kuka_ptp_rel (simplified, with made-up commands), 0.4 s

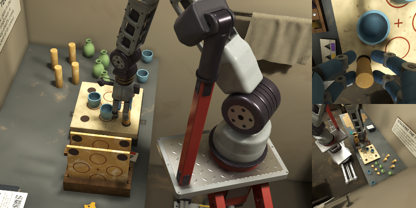R joints -40 40 128 -1 12 65, 550 269 881, 1 0 -100, 91 -41 0, 21, tips 19 -19 147, 18 18 147, -18 20 147, -18 -19 147. Torso joints 511. Base. Camera -536 567 2054, 66 -26 -70, -27 -96 9

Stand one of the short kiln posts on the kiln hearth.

PTP_REL {A1 0.23, A2 0.47, A3 0.40, A4 1.19, A5 -1.34, A6 -0.86}
GRIP(35.4)
SET_thumb({thumb_x 0.0, thumb_y -7.8, thumb_z -0.3})
SET_index({index_x 0.0, index_y 7.5, index_z -0.3})
SET_middle({middle_x 0.0, middle_y 9.1, middle_z -0.5})
SET_ring({ring_x 0.0, ring_y -9.4, ring_z 0.8})
